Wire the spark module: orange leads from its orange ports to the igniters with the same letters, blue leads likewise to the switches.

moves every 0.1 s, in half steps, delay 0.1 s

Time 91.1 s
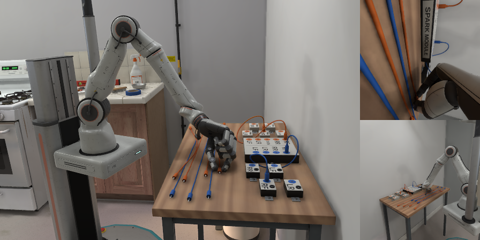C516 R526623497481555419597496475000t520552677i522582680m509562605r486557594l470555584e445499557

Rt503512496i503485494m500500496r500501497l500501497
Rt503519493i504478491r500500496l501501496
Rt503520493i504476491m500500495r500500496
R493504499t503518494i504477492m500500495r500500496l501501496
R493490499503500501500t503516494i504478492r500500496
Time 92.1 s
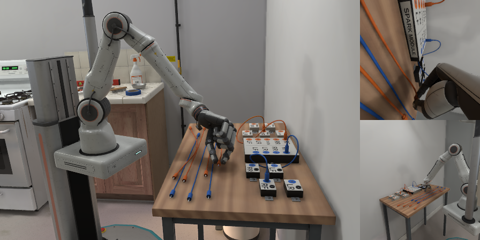C516 R527611497482565426595491469000t521552677i523580679m509563594r486558583l470558575e432493556

R526422516527516476500t502513496m500500496
R529430519525516477500i502487495m500501497r499502498l500501498
R536442525526516479500t501508497i501492497m500501498
R544452530526516479500t501507498r499502499
R550464534525516477500t501508498i502490497
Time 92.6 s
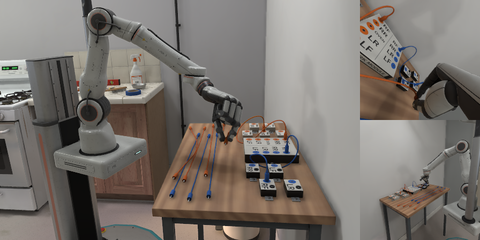C516 R536594504489585448585482451000t521552676i523580679m509564590r486560580l469560572e423491557

R553474537525516477500t501510497i502489496
R557484540525514477500t501512496i502487496
R557492540525514477500t501513496i502486496
R554496539525514477500t501514496i502485495
R554496539527514476500t502515495i503483494
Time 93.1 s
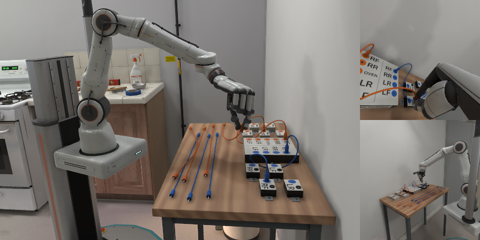C516 R553590516502596471572478434000t521553676i523580679m509564589r486560579l469560572e430493557

R552496539527516476500
R552498539525516477500
R553498541525514477500
R555500541527514476500
R554504539527514476500
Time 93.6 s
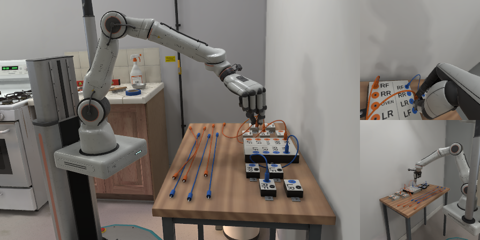C516 R569590529520598493557483420000t521553676i523580679m509564589r486560579l469560572e438496558

R552510538527516476500
R547518537525516477500
R547528537525514475500
R539544532525514475500
R529554523525514477500
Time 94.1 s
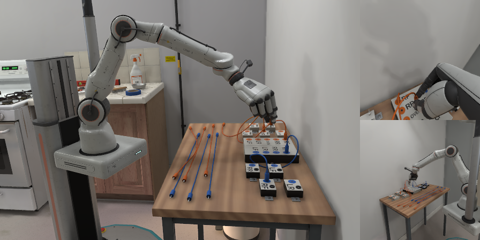C516 R585595540541590512541493409000t521553676i523580679m509564589r486560579l469560572e447500559

R516554513521510483500
R503544503511506489500
R496524500504502494500
R496508500t501514496i502485495
Rt502509498i502489497r500501499
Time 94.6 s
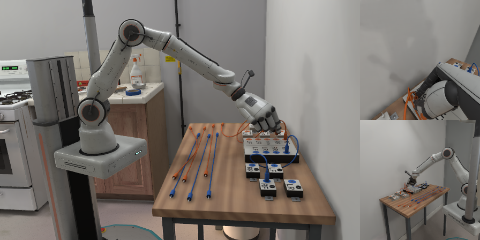C516 R589606543552583520535500406000t521553676i523580679m509564589r486560579l469560572e451503559

R497498497t501507498i501491497r500501500
Rl500500501
Ri501490497m500500501
Rl501499501
R497496497
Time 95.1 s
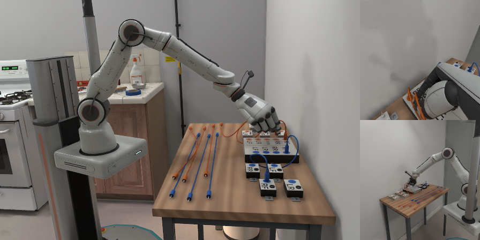C516 R589607543552583519535500406000t521552677i523580679m509564590r486561580l468560573e451503559

hold
hold
hold
hold
hold
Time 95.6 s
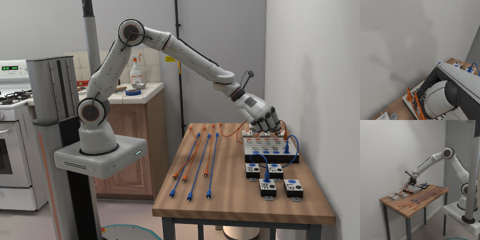C516 R589606543552583519535500406000t521551677i523580679m509564590r486561580l469559573e451503559

hold
R497506499506502504500t502510498i502489497
R499512498511502506500i502489496
R499512498509500505500t501511497i502488496m500500499
R497506499t501514496i502485495l500501499
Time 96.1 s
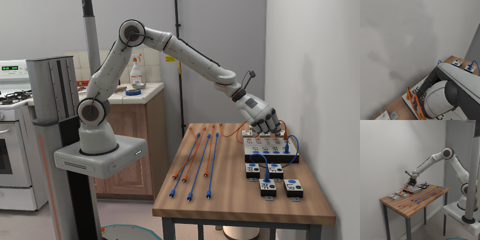C516 R589609543550584523534506406000t521551677i523579679m509564590r486561580l469559573e452504558

R497504499t501511497i502489497
R497506499
R497510499t501512497i502487496
R496514500t501514496i502485495
R496514500t501516495i502484494
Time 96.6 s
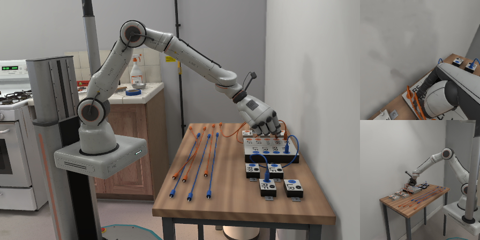C516 R589610543550583524534506406000t521551677i523579679m509564589r486561580l469560572e453504558

Rt501518494i503482493
Rt501520494i503480493
Rt502521493i504479492
Rt502525491i505475490
R496510500t503533487i506467485
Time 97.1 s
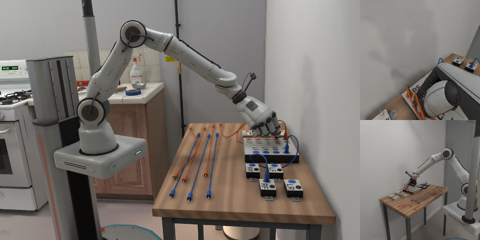C516 R589610543550583524534506406000t522552677i523578679m509564589r486561580l469560572e453504558

R496510500t503534486i505466484
R497512499
R497516499
R496520500
R496522500
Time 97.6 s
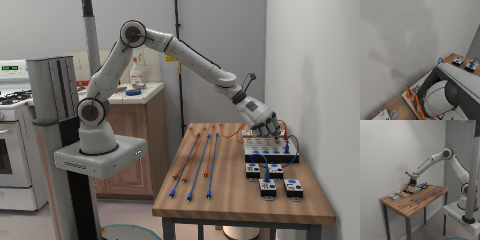C516 R589611543550583524534506406000t522553677i523578679m509564589r486561580l469560572e453504558

R496524500501500502500
R496526500
R496528500
R496530500
R496532500
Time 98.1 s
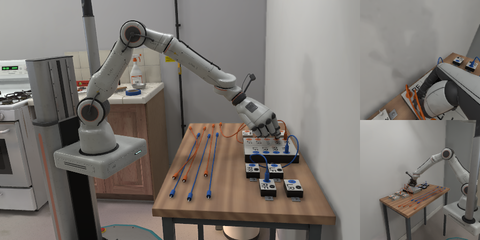C516 R589611542551582524534506406000t523553677i523578679m509564589r486561580l469560572e453504558

R496530500
R496522500
R496506501
R498506501
hold
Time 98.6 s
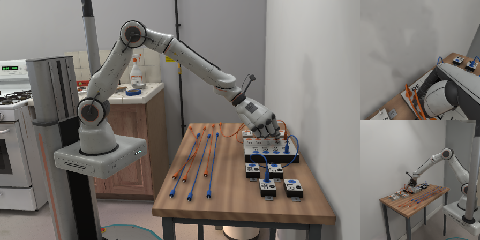C516 R589612542550583524534507406000t523553677i523578679m509564589r486561580l469560572e453504558

hold
hold
R496506500t501533487i506467485
R496504500t500523491i504478490m500500503r500499502l501498503
R497502499t499506497i501496497m500498511r500498506l502495506
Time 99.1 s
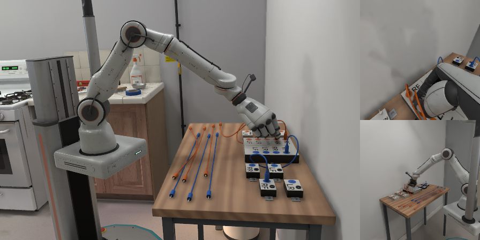C516 R589612542550583524534507406000t523553677i523578679m509564589r486561580l469560572e453504558

R495498498t498495499i499508499m499499510r500498508l501498508
R484488493501502502500t498494500i499509500r500498506l500499505
R472474490503504503500t498494500i499509500m500500503r500500503l500500503
R468458496508512510500i499504501m500500503r500500503l500500502
R468448506514522518500t500499500m500500503r500500503l501500502
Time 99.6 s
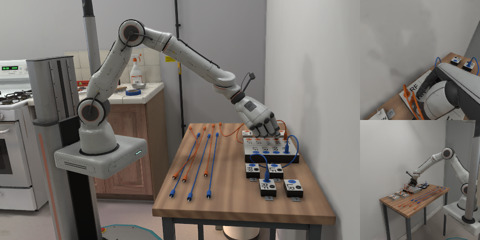C516 R585608541549584524531509405007t521546676i522587678m509563601r486559588l469556580e449501558

R473444524516524524500i500499500m500500503r500500503l501500502
R477448533517524526500r500500503l501500502
R478452541518524523500m500499502r500499502l500500502
R478458548518524523500r500499502l500499502
R478466552519524525500
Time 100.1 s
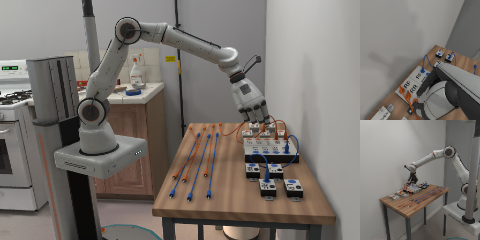C516 R578595549538589527504527404007t521546676i522587678m509562605r486558593l469556584e449501561

R478474554519524525500m500500501r500499501
R477482556518524523500
R474488560518526523500
R474492558519526525500
R475496557519524525500
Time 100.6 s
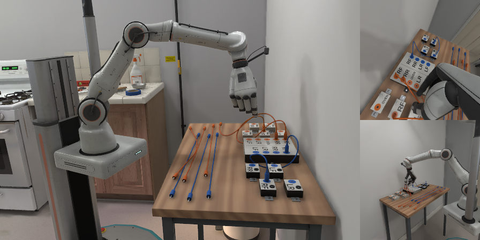C516 R572590564526591533474540412007t521546676i522587678m509562606r486557594l469555585e457507564

R474498558520524522500
R474500558520524522500
R473498556518524523500
R473500556519524525500
R473500556519524525500
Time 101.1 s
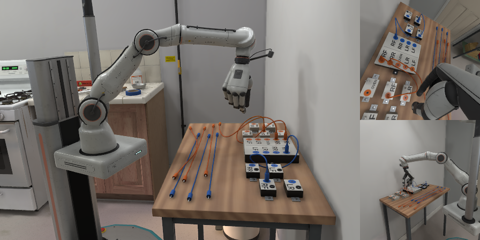C516 R565589580517589543446545429007t521546676i522587678m509562606r486557594l469555585e466515567

R473502556518526523500
R472502559520526522500
R471500557520524522500
R473502556518524523500
R473502556518526523500
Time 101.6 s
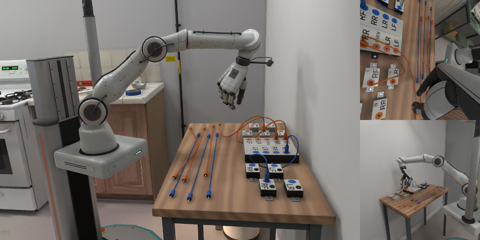C516 R558590597510584554422540452007t521546676i522587678m509562606r486557594l469555585e471521568

R470506555520526524500
R470510555520526522500
R471518552518524523500
R473522552518524523500
R474532547520526522500
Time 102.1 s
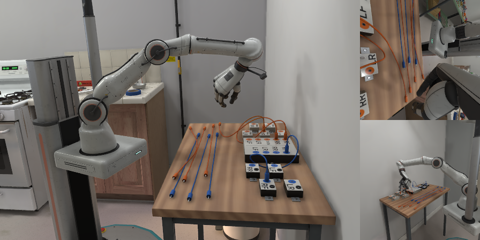C516 R551593612508576564406527479007t521546676i522587678m509562606r486557594l469555585e473523568

R476538542520526522500
R478546537520526522500
R481552533520526522500
R481556529518526523500
R485556521517524521500
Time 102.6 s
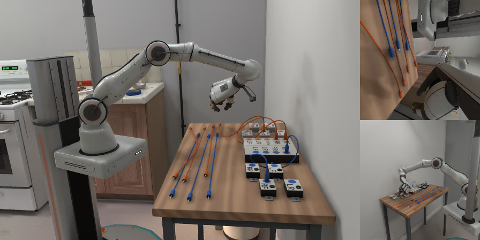C516 R546604624510566574400507507007t521546676i522587678m509562606r486557594l469555585e474525566

R489550511512518514500
R493542503507512508500
R496524501
hold
R497498499
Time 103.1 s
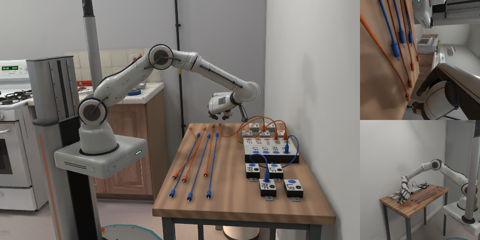C516 R544615627513561578402496519007t521546676i522587678m509562606r486557594l469555585e476528565

R497498499500500500500
R497498499
R496500500
R494512502500502500500
R493526505
R494532502
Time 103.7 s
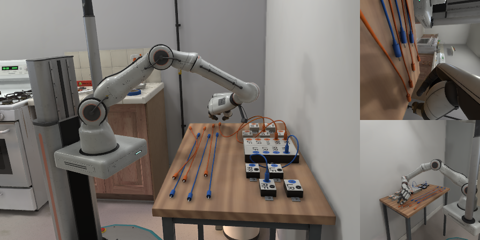C516 R544617627513561578402496520007t521546676i522587678m509562606r486557594l469555585e477529566

R496526500
R497518499
R498510501
R498508501
hold
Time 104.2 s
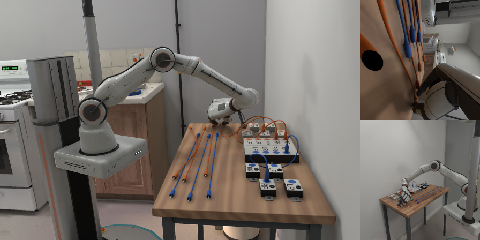C516 R544622628513561578402496520006t521546676i522585677m509562606r486557594l469555585e478531566

hold
Rt502500501i500502501
Rt502502500i500499500m500500499r500500499
Rt502508498i501492498m500500496r500501497l501501497
R496504500t503516495i502484495m500499495r500500496l501501496
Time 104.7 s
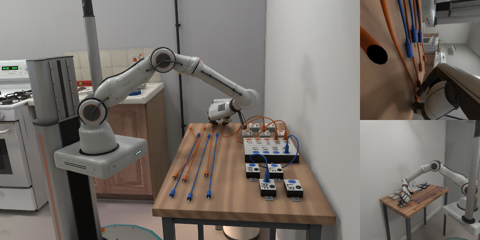C516 R544623628513561578402496520006t520547676i522585678m509562605r486557594l469555585e478531566

Rt503519494i503482494m500500495r500500496
R497504499m500500495r500500496l501501496
Rt502513496m500500495r500500496
Rm500500496r500500496l501501497
Rm500500496r500501496l500501497
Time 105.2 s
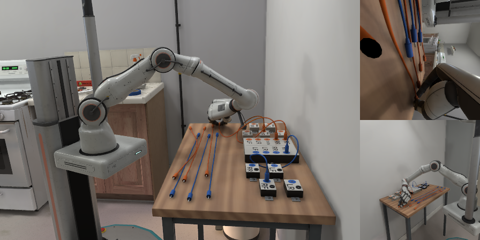C516 R544623628513561578402496520000t521554675i523581677m509562597r486557587l470557579e478531566

Ri503484495m500500496r500501496l500501497
hold
R499492498497498499500i502485495m500500496r499501496l500501497
R499476498495496498500t502512497i502486495m500501497l500501497
R500456500490492491500t502512497m500501497r499502498
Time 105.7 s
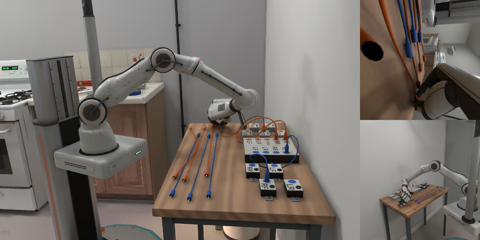C516 R544622628512562578402496519000t521553675i523580677m510562592r486558581l469559574e478530566

R501446502481484484500t501506498i501492497m500502498r500502498l500501499
R501446502476478482500t501505499i501494498
R504450500474478483500t501503499i501496499r500502499
R506450500474478483500t501506498i501495498
R506450500474476483500t501508498i501493498
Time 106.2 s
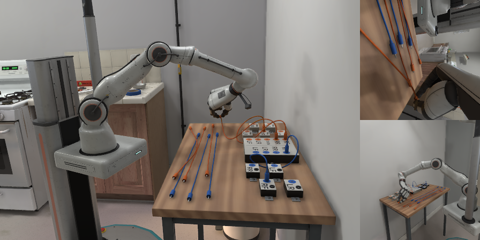C516 R545609627510574566401513501000t521552676i523580677m510564589r486561579l469560572e473524572

R506450500474478483500t501509497i501491497
R508452499474478483500t501510497i501490497
R512454497474478483500t502511497i502488496
R517458493474478483500t501511497
R520464492476478482500t501512497i502488496
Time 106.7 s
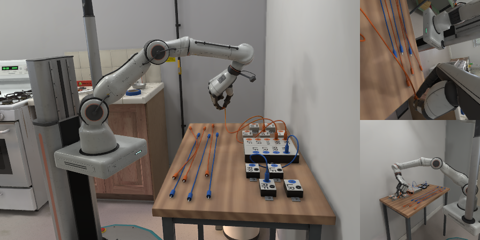C516 R548597626511586549407526476000t521553675i523580677m510564589r486561579l469560572e471524579

R526468490476478482500
R529474486473478481500
R531482486473478481500
R533488485474478483500i502486495
R535494484474478483500
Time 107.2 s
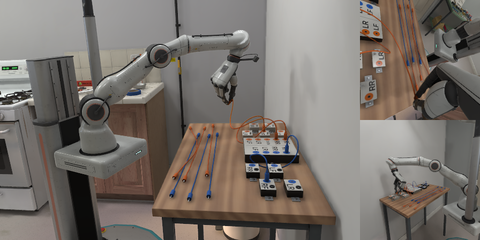C516 R557590621518593531420532450000t521554676i523580677m510564589r486561579l469560572e473531586

R536498483473478481500
R535498484473478481500
R535500484473478481500
R536504483475476480500
R534508482475478480500
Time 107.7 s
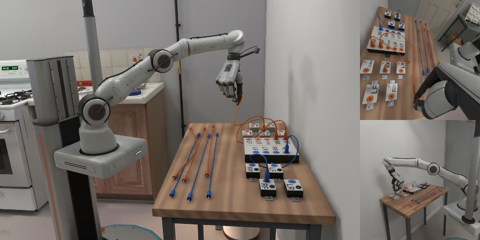C516 R568590616529595513438529427000t521553676i523580677m510564589r486561579l469560572e472533592

R532510483475478480500
R530516484475478480500
R527524487475478480500
R522532489472478479500
R515538490472478479500
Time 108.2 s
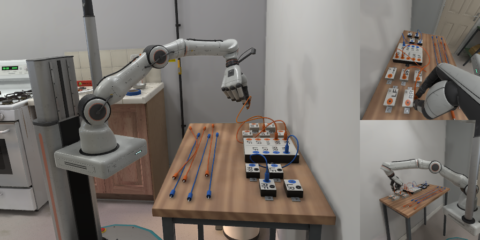C516 R577595611543590499460518410000t521553676i523580677m510564589r486561579l469560572e467528594

R510542494475476480500
R506544493475476480500
R499546498479482485500
R496544500485488489500
R497530499491492493500
